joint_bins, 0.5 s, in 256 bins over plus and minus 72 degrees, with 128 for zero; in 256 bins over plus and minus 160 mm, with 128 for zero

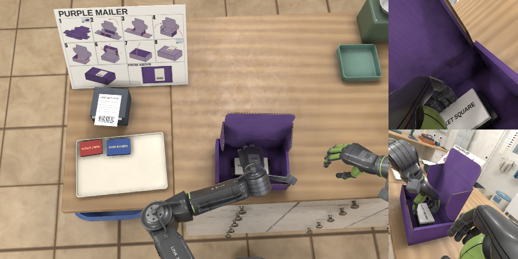R joints 42 63 -28 121 92 -63 6, 423 -175 1073, -2 35 -94, 72 65 23, 32, tips 15 24 124, 21 70 125, 4 70 125, -13 71 122, -27 73 110. L joints 63 27 -75 110 32 -87 70, 492 39 935, 3 0 -100, -99 10 -3, 52, tips 15 -13 124, 21 -80 125, 5 -80 126, -12 -77 121, -28 -77 109. Torso joints 453. Base. Camera 97 266 2286, 37 -3 -93, -7 -100 0

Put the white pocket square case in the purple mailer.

128 128 128 128 128 128 128 85 128 128 128 128 128 128 128 128 128 128 128 128 128 128 128 128 128 128 128 128 128 128 181 127 148 130 128 115 129 128 117 129 128 117 128 128 118 128 128 128 128 128
